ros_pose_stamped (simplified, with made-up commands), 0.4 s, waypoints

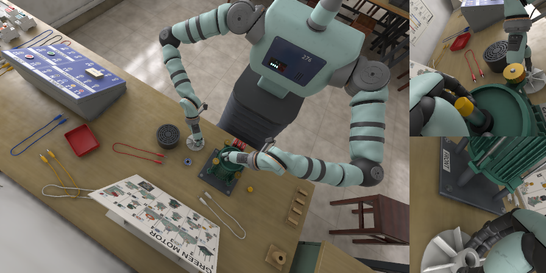R 363 -180 808, 0 -1 -100, 63 78 -1, 20, tips 13 22 105, 20 54 106, 5 55 105. L 417 0 957, -20 -9 -97, -42 91 0, 22, tips 13 -15 91, 14 -63 92, 5 -37 62. Base. Camera 748 -48 1659, -45 -11 -89, -51 85 15
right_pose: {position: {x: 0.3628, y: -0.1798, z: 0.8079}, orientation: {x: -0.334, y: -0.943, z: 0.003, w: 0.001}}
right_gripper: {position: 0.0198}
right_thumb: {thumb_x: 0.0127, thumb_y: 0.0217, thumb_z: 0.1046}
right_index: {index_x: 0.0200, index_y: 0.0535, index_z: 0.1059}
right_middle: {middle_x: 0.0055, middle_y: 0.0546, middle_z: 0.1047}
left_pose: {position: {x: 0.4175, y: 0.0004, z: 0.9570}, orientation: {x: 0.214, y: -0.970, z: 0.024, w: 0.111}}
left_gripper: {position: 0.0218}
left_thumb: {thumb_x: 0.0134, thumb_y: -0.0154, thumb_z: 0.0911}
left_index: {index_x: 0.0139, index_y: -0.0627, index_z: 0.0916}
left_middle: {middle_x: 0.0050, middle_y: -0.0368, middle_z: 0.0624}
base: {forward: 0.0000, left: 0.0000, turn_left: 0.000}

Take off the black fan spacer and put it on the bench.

right_pose: {position: {x: 0.3624, y: -0.1800, z: 0.8060}, orientation: {x: -0.334, y: -0.943, z: 0.002, w: 0.001}}
right_gripper: {position: 0.0234}
right_thumb: {thumb_x: 0.0126, thumb_y: 0.0194, thumb_z: 0.1045}
right_index: {index_x: 0.0195, index_y: 0.0558, index_z: 0.1061}
right_middle: {middle_x: 0.0055, middle_y: 0.0566, middle_z: 0.1048}
left_pose: {position: {x: 0.4183, y: 0.0006, z: 0.9544}, orientation: {x: 0.215, y: -0.970, z: 0.024, w: 0.111}}
left_gripper: {position: 0.0127}
left_thumb: {thumb_x: 0.0137, thumb_y: -0.0225, thumb_z: 0.0900}
left_index: {index_x: 0.0141, index_y: -0.0554, index_z: 0.0908}
left_middle: {middle_x: 0.0050, middle_y: -0.0368, middle_z: 0.0595}
